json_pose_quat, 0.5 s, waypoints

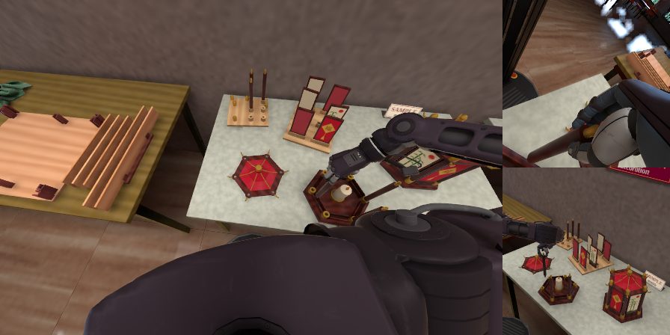R 260 -300 234, 0 0 -100, -6 100 0, 12, tips 12 24 104, 21 48 106, 6 48 105, -8 36 47, -18 35 42. Base. Camera 113 -17 694, 46 -10 -88, -21 -98 0
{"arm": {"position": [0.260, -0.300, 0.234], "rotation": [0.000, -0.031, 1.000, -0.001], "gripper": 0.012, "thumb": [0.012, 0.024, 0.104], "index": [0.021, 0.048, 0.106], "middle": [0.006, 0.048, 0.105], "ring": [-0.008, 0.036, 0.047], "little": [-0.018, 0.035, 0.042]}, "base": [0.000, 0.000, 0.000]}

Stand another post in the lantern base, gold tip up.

{"arm": {"position": [0.194, -0.326, 0.223], "rotation": [-0.002, -0.130, 0.992, -0.002], "gripper": 0.000, "thumb": [0.014, 0.037, 0.100], "index": [0.020, 0.044, 0.104], "middle": [0.005, 0.041, 0.102], "little": [-0.018, 0.034, 0.043]}}
